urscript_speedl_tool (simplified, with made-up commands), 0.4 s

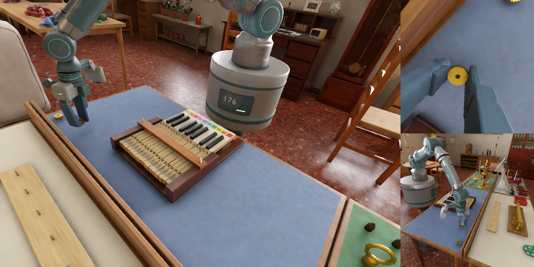R -376 429 599, -1 100 0, 17 0 99, 27. Base. Camera 1196, 6 60 80, 100 -10 0

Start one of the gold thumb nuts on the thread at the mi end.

speedl(in_tool([-0.185, 0.027, -0.147, 0.00, 0.00, -0.49]), a=5)
rq_move(255)
set_base([0.000, 0.000, 0.000])
